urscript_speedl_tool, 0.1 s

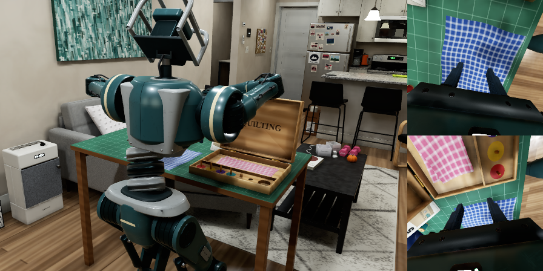R 21 457 1450, -7 99 13, -55 7 -83, 54. L -159 457 1566, 17 99 -2, -53 8 -85, 54. Base. Camera 594, 1 29 96, 100 -3 0

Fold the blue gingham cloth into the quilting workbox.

speedl(in_tool([-0.238, 0.025, 0.127, -0.16, 0.03, 0.02]), a=5) # right
rq_move(130) # right
speedl(in_tool([-0.264, 0.011, 0.056, -0.17, 0.00, 0.06]), a=5) # left
rq_move(130) # left
set_base([0.000, 0.000, 0.00])
